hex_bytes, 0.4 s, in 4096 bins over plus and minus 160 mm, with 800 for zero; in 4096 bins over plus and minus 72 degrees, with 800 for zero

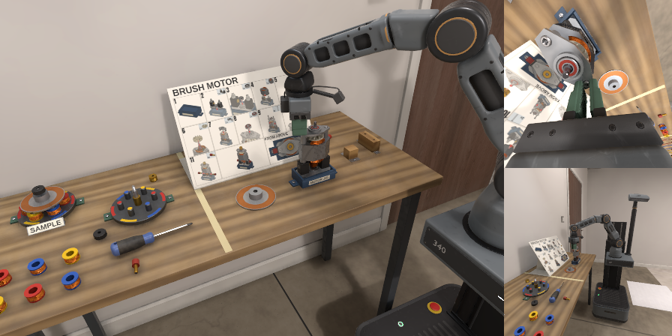R 100 461 867, 2 100 -1, -5 -1 -100, 10. Base. Camera 634, -3 56 83, 100 6 0

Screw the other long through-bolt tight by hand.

7FF7E07FA8037FC96ABC4800800800
